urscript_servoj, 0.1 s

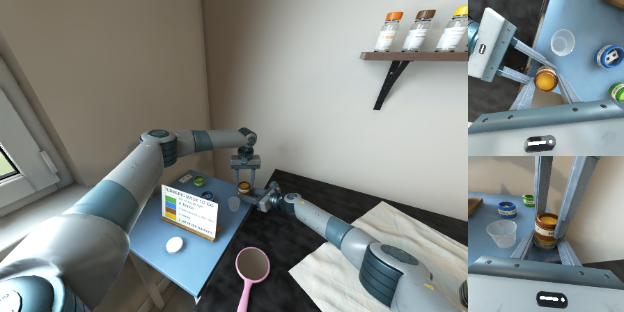R joints 67 -7 -93 42 -27 24 -87, 735 313 18, 20 92 -34, 98 -22 0, 56. L joints 89 36 -98 69 92 -81 -118, 736 316 59, 0 0 -100, -49 87 0, 57. Torso joints 619. Base. Camera 136 45 618, 76 41 -51, 48 -88 0
servoj([1.1662, -0.1159, -1.6206, 0.7409, -0.4767, 0.4234, -1.5162]) # right
rq_move(143) # right
servoj([1.5474, 0.6337, -1.7100, 1.2061, 1.6074, -1.4201, -2.0531]) # left
rq_move(142) # left
set_torso([0.619])
set_base([0.000, 0.000, 0.0000])

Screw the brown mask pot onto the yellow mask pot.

servoj([1.1640, -0.1198, -1.6191, 0.7292, -0.4781, 0.4338, -1.5214]) # right
rq_move(163) # right
servoj([1.5498, 0.6307, -1.7207, 1.2046, 1.6134, -1.4136, -2.3928]) # left
rq_move(161) # left
set_torso([0.620])
